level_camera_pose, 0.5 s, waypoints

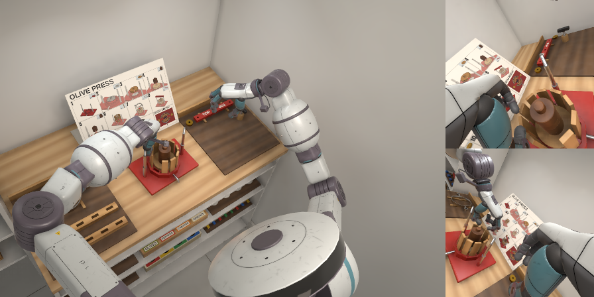R 182 1169 1028, -16 98 5, -94 -17 29, 45, tips 22 25 153, 34 90 155, 9 91 154. L -83 1308 933, 0 100 -1, -12 -1 -99, 16, tips 24 -33 133, 26 -83 136, 9 -55 87. Base. Camera 1430, 12 80 58, 99 -15 0
R545792507484598505406483529045t500500500i500500500m500500500 L479827483500600499488499401016t500500500i500500500m500500500 B500500500

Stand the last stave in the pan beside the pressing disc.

R546792507484598505406483529045 L477807478500600498488498401015t500499500i500499500m500500506
